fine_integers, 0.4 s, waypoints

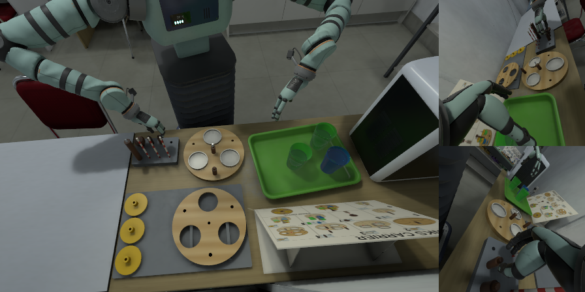R 288 -244 96, 0 1 -100, 66 75 0, 28, tips 13 19 104, 20 60 105, 5 60 105. L 432 197 204, 0 0 -100, -49 87 0, 81, tips 13 10 103, 18 -89 104, 3 -89 105. Base. Camera 829 -149 756, -51 14 -85, 33 94 -4
28811,-24419,9627,-11107,-29369,-88,2809,1296,1906,10447,2016,5989,10510,485,5961,10487,43244,19702,20367,8014,-30355,-56,8060,1271,1031,10332,1778,-8901,10427,344,-8949,10526,0,0,0

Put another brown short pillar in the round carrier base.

28811,-24419,6227,-11260,-29293,-67,2671,1305,2060,10448,2014,5887,10511,481,5941,10486,43257,19720,20349,8015,-30354,-59,8060,1269,1025,10334,1785,-8896,10429,346,-8945,10527,-1,-21,5
